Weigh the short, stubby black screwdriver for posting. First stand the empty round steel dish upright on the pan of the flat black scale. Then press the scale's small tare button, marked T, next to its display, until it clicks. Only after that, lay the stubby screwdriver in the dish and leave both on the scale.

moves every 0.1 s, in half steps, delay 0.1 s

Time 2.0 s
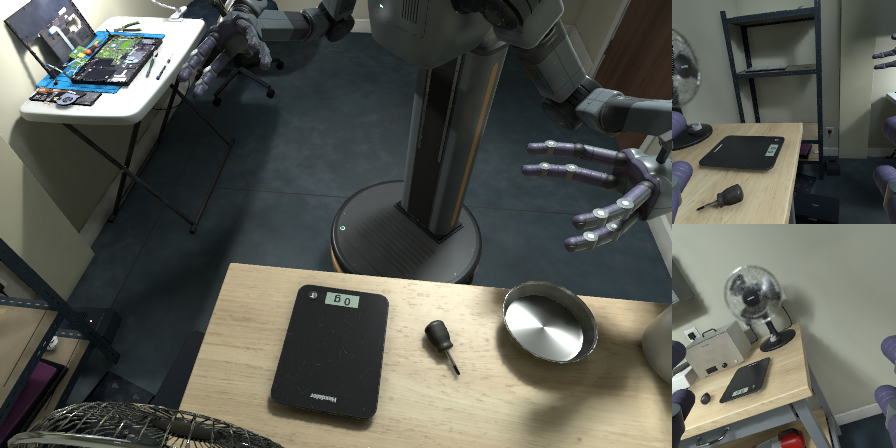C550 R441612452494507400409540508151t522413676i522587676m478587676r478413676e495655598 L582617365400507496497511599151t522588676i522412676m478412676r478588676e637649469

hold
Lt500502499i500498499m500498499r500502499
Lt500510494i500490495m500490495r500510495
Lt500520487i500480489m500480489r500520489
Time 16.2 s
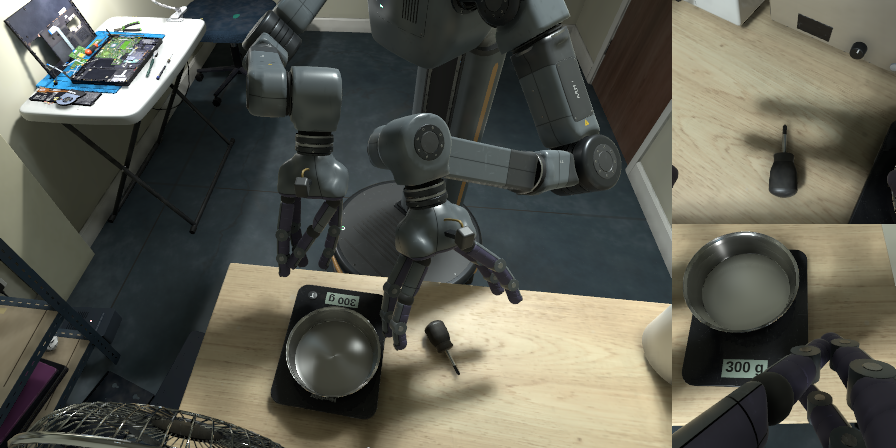C550 R486644355493584446401500514000t521527673i522538688m478515686r478485686e461618489 L541645329523578441407500464151t522597670i522403670m478403671r478597670e615641404

Rt482470505i500481447m500506452r500494452
Rt490480502i500485460m500505470r500495470
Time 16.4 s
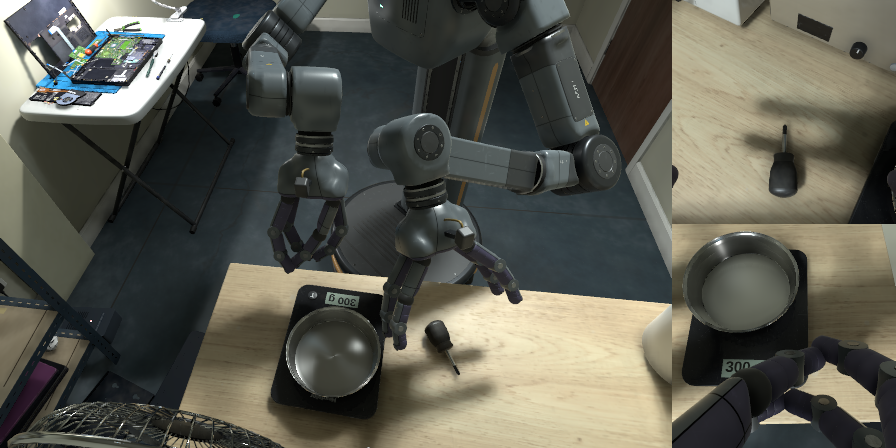C550 R486644355493584446401500514000t507512674i522516659m478507654r478492654e461618489 L541645329523578441407500464151t522597670i522403670m478403671r478597670e615641404

Rt495491500i500504484
Rm500503496r500497496
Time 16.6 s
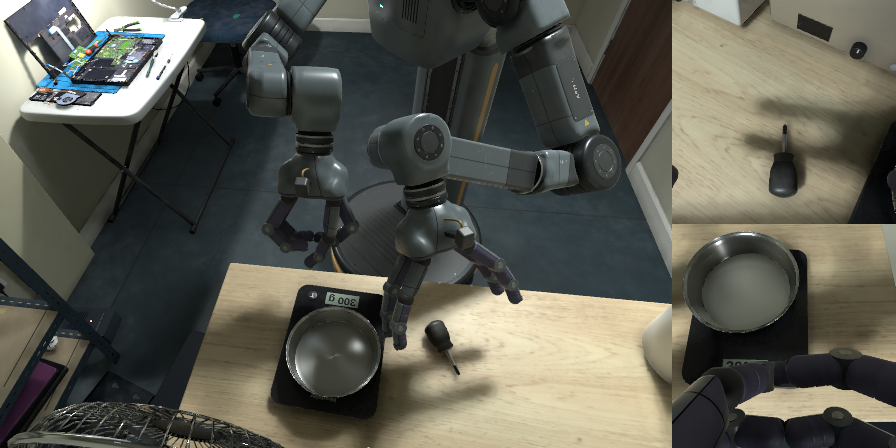C550 R486644355493584446401500514000t501499676i522512634m478511633r478488634e461618489 L541645329523578441407500464151t522597670i522403670m478403671r478597670e615641404

Rt499501499i500502498r500498496
R499510497t500501500 Lt500491505i500509505m500511505r500493505
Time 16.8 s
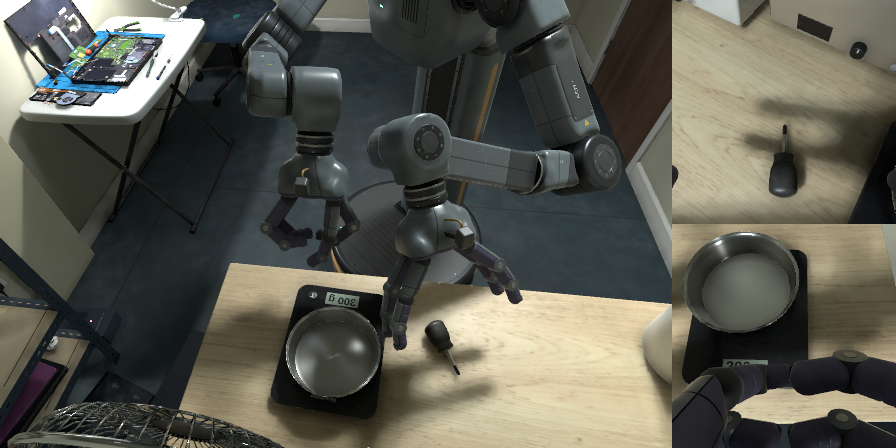C550 R486644355493584446401500514000t500498675i522514631m478513632r478487633e461618489 L541645329523578441407500464151t522597670i522403670m478403671r478597670e615641404

R499526493t500500501e493490501 Lt500488506i500512506m500515506r500489506
R498544490e493492501 Lt500489505i500512505m500514505r500488505
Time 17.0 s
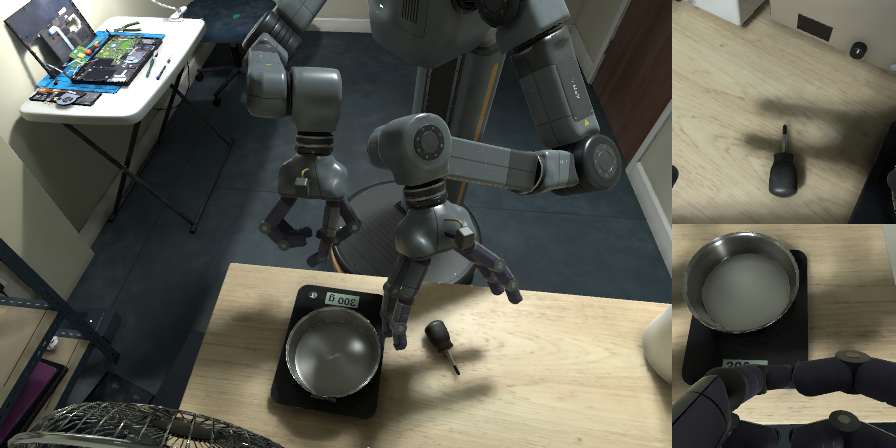C550 R486645355493584446401500514000t500499675i522515631m478513630r478486630e461618489 L541645329523578441407500464151t522596671i522404671m478404671r478596671e615641404

R496556487t500502500i500499499 Lt500493502i500511502m500510502r500487503
R497562489t500502500 Lt500495500i500512500m500512500r500489500
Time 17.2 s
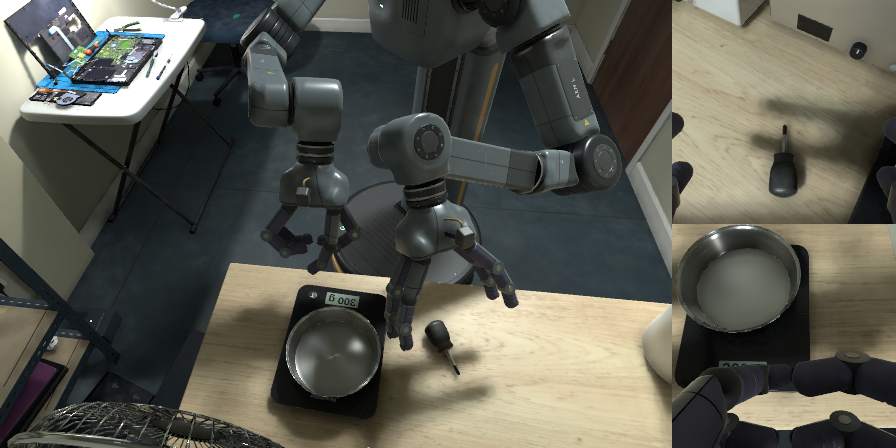C550 R486651354492584446401500514000t500498676i522514631m478513630r478486630e461617489 L541645329523578441407500464151t522586676i522414676m478416676r478586676e615641404

R497554492 Lt500496500i500512500m500511500r500488500
R498544495 Lt500495500i500512500m500511500r500489500
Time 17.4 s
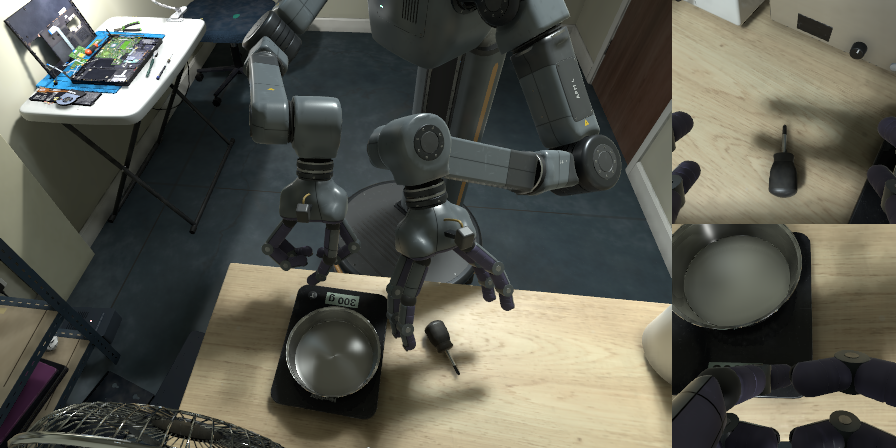C550 R485658352493584446401500514000t500500675i522514630m478513630r478486630e462619489 L541645329523578441407500464141t522583676i522422676m478424676r478578676e615641404

R501536498 Lt500491500i500512500m500511500r500488500
R502522501 Lt500490500i500512500m500511500r500488500
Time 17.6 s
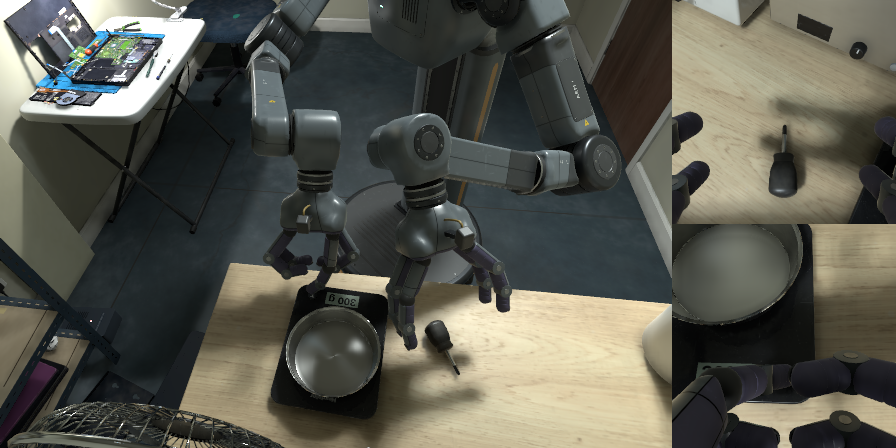C550 R485662352493584446401500514000t500500676i522514630m478513630r478486630e463620489 L541645329523578441407500464131t522580676i522429676m478430676r478572676e615641404

Lt500490500i500512500m500511500r500488500
R497506501t500498501 Lt500491500i500512500m500511500r500488500
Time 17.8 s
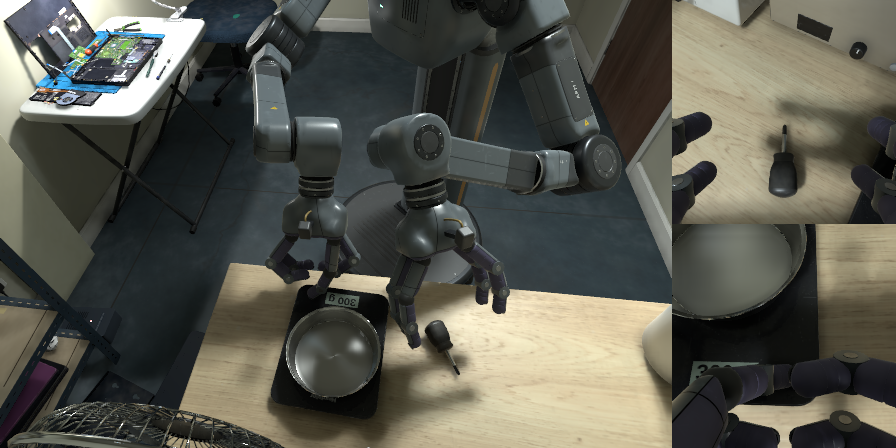C550 R486663352493584446401500513000t500502675i522514630m478513630r478486630e463620490 L541645329523578441407500464117t522572676i522436676m478437676r478564676e615641404

Lt500491500i500512500m500511500r500488500
Lt500491500i500512500m500511500r500488500
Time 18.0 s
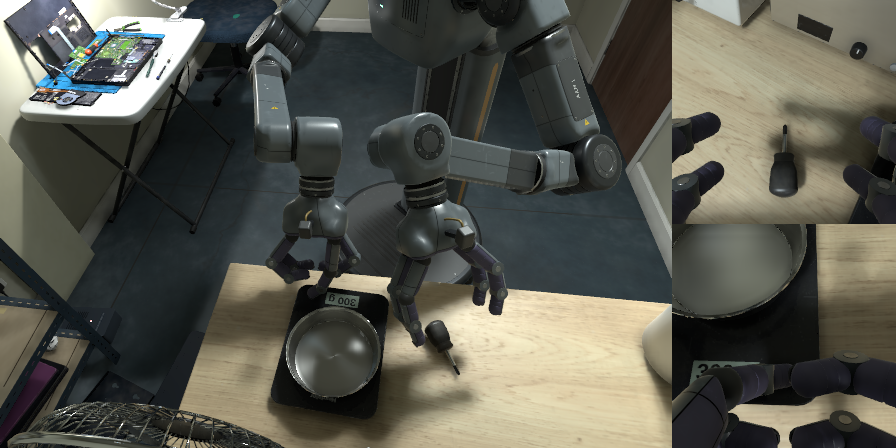C550 R486663352493584446401500513000t501502675i522514630m478513630r478486630e463620490 L541645329523578441407500464104t522567676i522443676m478443676r478557676e615641404

Rt499497502 Lt500490500i500512500m500511500r500488500
Lt500490500i500512500m500512500r500488500
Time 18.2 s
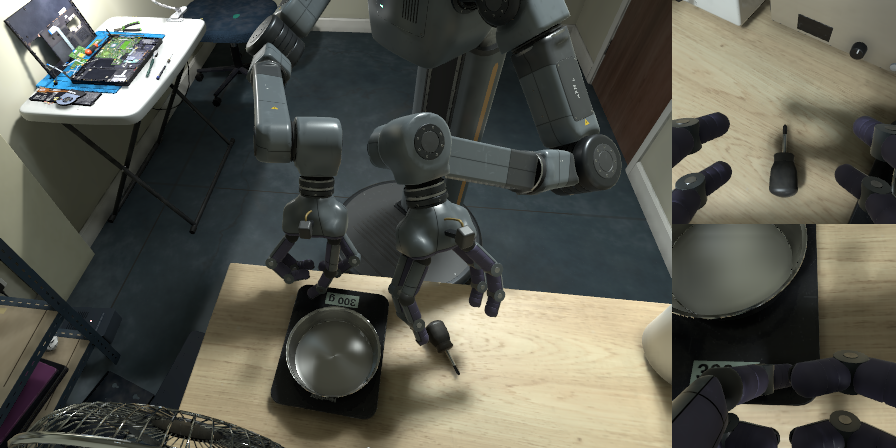C550 R486663352493584446401500513000t501502675i522514630m478513630r478486630e463620490 L541645329523578441407500464092t522561676i522450676m478449676r478550676e615641404

Lt500490500i500512500m500512500r500488500
R497506501t499496502 Lt500490500i500505500m500510500r500495500
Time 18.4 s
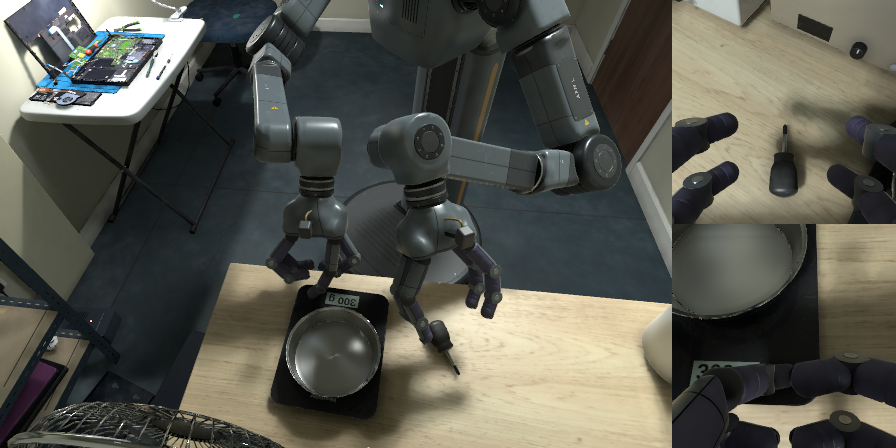C550 R486663352493584446401500513000t500502675i522514630m478513630r478486630e463620490 L541645329523578441407500464081t522556676i522456676m478454676r478545676e615641404

Lt500489500i500505500m500505500r500495500
Lt500488500m500503500r500496500
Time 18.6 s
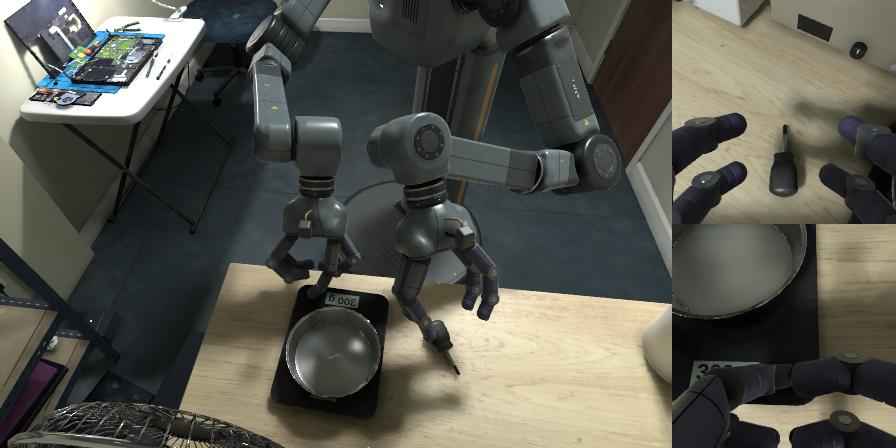C550 R486663352493584446401500513000t500502676i522514630m478513630r478486630e463620490 L541645329523578441407500464070t522550676i522462676m478461676r478539676e615641404

Rt500495502 Lt500493500i500501500r500499500
Lt500496499i500510498m500510498r500490498
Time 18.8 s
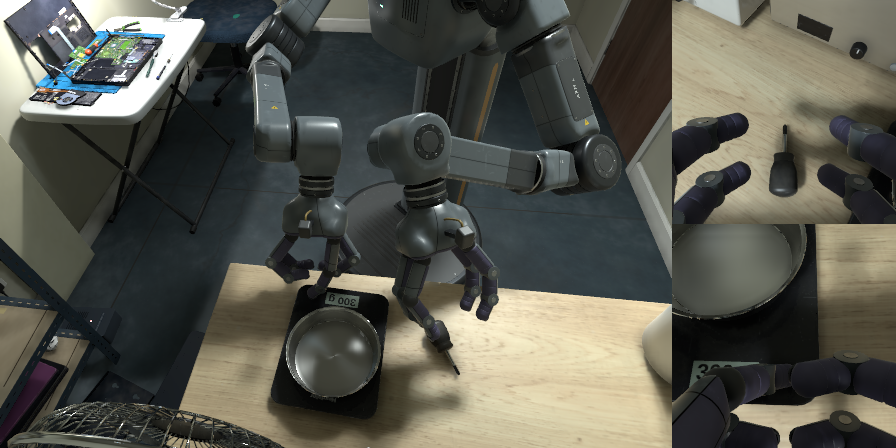C550 R486663352493584446401500513000t500502676i522514630m478513630r478486630e463620490 L541645329523578441407500464059t522541676i522463676m478463676r478537676e615641404

Lt500496500i500501500m500501500r500499500
R499496502t499495502 Lt500494499i500507499m500507499r500493499
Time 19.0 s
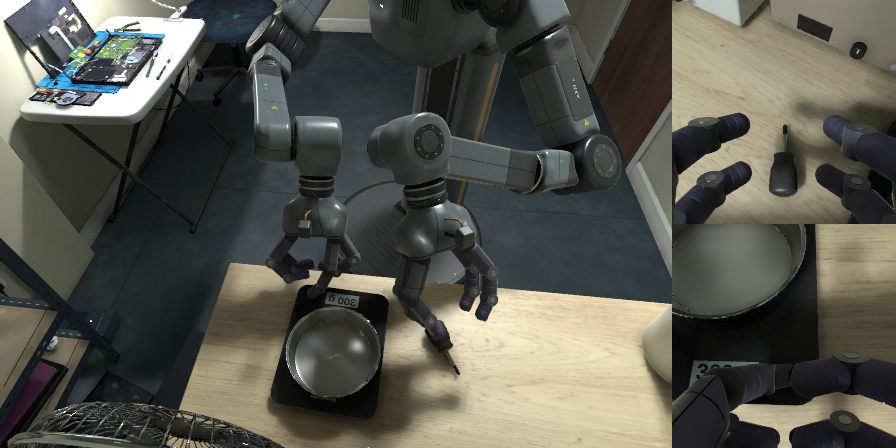C550 R486663352493584446401500513000t500501676i522514630m478513630r478486630e463620490 L541645329523578441407500464053t522539676i522467675m478467676r478534675e615641404

R498476504t499495502 L499502502501502498500t500488498i500512497m500512497r500488497e492510507
R499450506t499496501 Lt500499500i500497500m500497500r500503500e491514509
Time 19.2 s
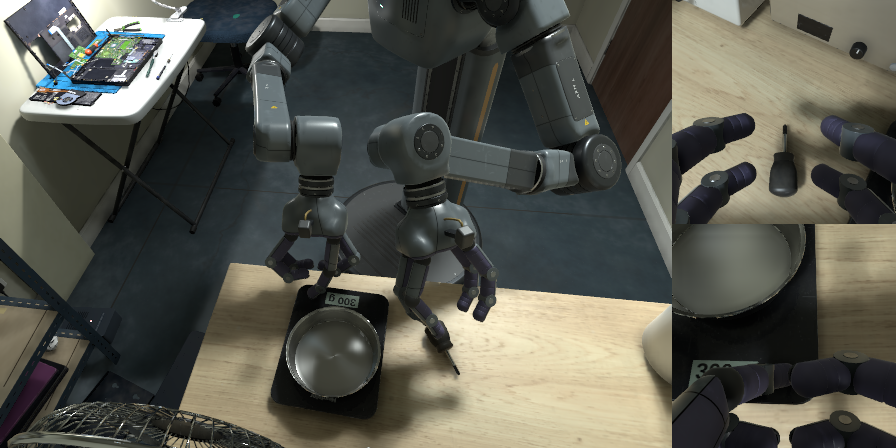C550 R486663352493584446401500514000t500500677i522514630m478513630r478486630e462620490 L541645329523578441407500464050t522537676i522467675m478467676r478533675e615641404

R500432509t500500499 Li500494501r500506501
R502432510t500503499
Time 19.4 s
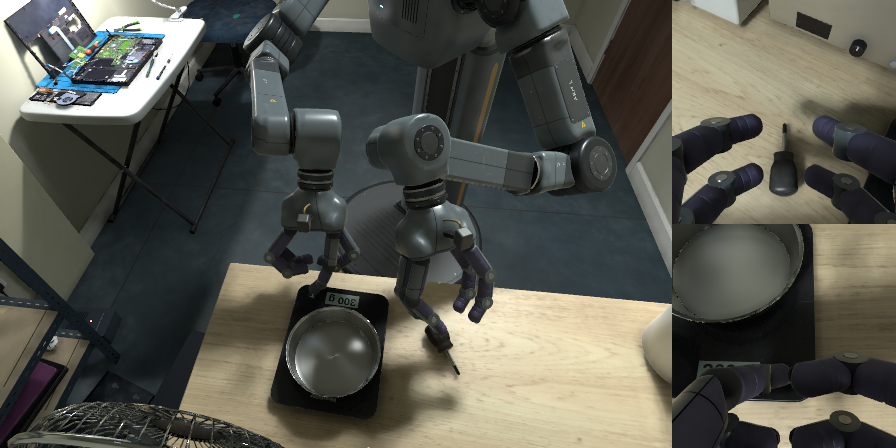C550 R485658353493584446401500513000t500496678i522514630m478513630r478486630e461619490 L541646329523578441406501465037t522530675i522474674m478474674r478526674e614643405

R503440508e497484494
R500462504t500503499e500492496
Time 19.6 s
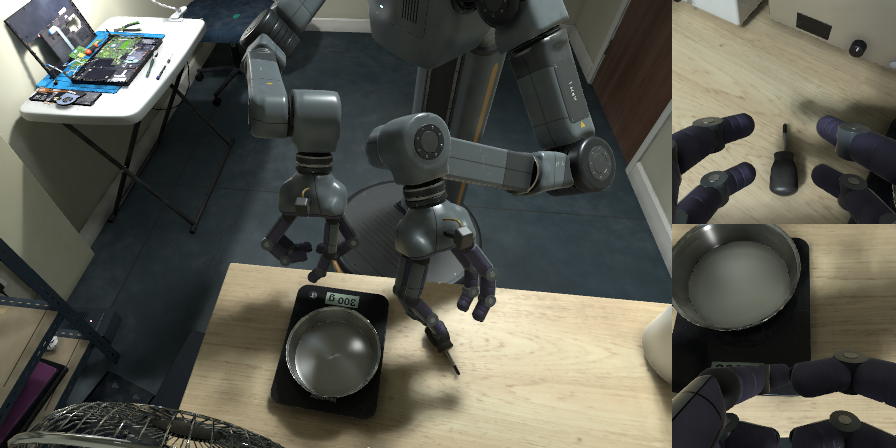C550 R486649354493584446401500513000t500498677i522514630m478513630r478486630e460616489 L541645329523578441406501465050t522535676i522466676m478466676r478535676e614643405

R499484502e499494497 L500502500
hold
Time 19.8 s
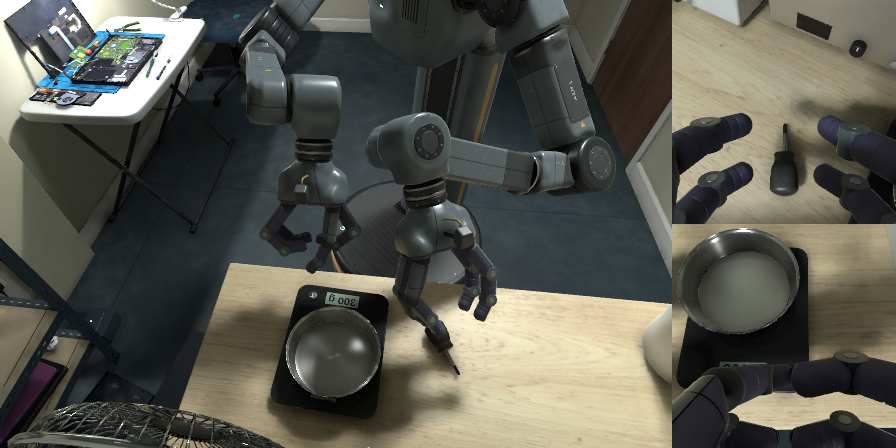C550 R486646354493584446401500513000t500500676i522514630m478513630r478486630e460615489 L541645329523578441406501465051t522535676i522465676m478465676r478535676e614643406

hold
hold
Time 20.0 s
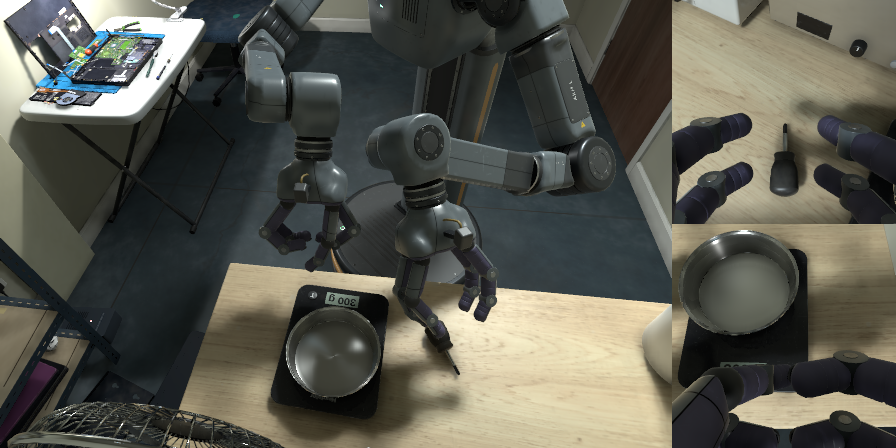C550 R486645354493584446401500514000t500500676i522514630m478513630r478486630e460615489 L541646329523578441406501465051t522535676i522465676m478465676r478535676e614643406

L502522496e495518518
L503546490499500502500e490536537
